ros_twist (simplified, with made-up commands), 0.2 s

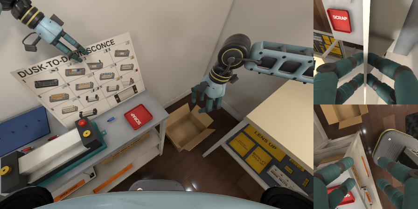R 413 -172 952, -4 10 -99, -94 -34 0, 34, tips 19 -25 131, 19 25 131, -19 25 131, -19 -25 130. L 555 285 1071, 6 -51 -86, 76 58 -29, 0, tips 19 5 130, 19 -7 130, -19 -7 130, -19 5 130. Base. Head 0 55. Camera 126 1 1363, 57 0 -82, 0 -100 0

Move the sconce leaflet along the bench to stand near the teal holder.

right_twist: {linear: {x: 0.000, y: 0.000, z: 0.000}, angular: {x: 0.00, y: 0.00, z: 0.00}}
right_gripper: {position: 0.034}
right_thumb: {thumb_x: 0.000, thumb_y: 0.000, thumb_z: 0.000}
right_index: {index_x: 0.000, index_y: 0.000, index_z: 0.000}
right_middle: {middle_x: 0.000, middle_y: 0.000, middle_z: 0.000}
right_ring: {ring_x: 0.000, ring_y: 0.000, ring_z: 0.000}
left_twist: {linear: {x: 0.024, y: 0.017, z: -0.006}, angular: {x: -0.02, y: 0.06, z: 0.01}}
left_gripper: {position: 0.000}
left_thumb: {thumb_x: 0.000, thumb_y: 0.000, thumb_z: 0.000}
left_index: {index_x: 0.000, index_y: 0.000, index_z: 0.000}
left_middle: {middle_x: 0.000, middle_y: 0.000, middle_z: 0.000}
left_ring: {ring_x: 0.000, ring_y: 0.000, ring_z: 0.000}
cmd_vel: {linear: {x: 0.000, y: 0.000}, angular: {z: 0.00}}
head: {pan: 0.00, tilt: 0.00}
